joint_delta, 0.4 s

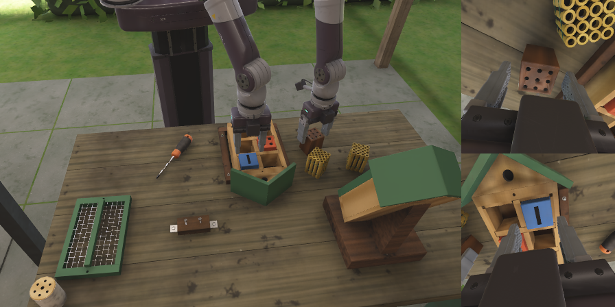R joints -27 69 10 65 0 36 39, 508 41 127, 1 0 -100, -20 -98 0, 55. L joints 12 61 28 73 1 18 -7, 467 274 68, 0 -1 -100, 10 -99 1, 78. Torso joints 871. Base. Camera 1106 -220 763, -66 23 -71, 33 95 0

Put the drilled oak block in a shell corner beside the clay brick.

R500501500499500501500500 L498502499498486502515467 B500500500
